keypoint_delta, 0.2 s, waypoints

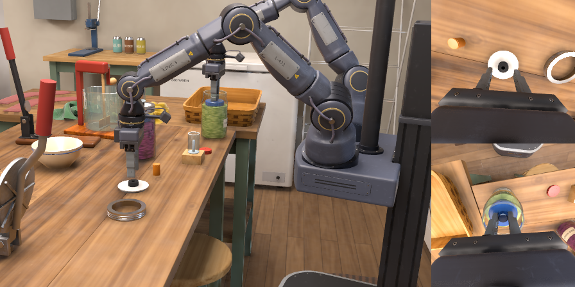R 8 381 1798, 0 100 0, -23 0 -97, 21. L -207 476 1292, 0 100 0, 0 0 -100, 47. Base. Camera 530, 1 29 96, 100 -3 0

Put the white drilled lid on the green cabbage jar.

R501501500498500492501500507 L500507500501500501499500501 B500500500
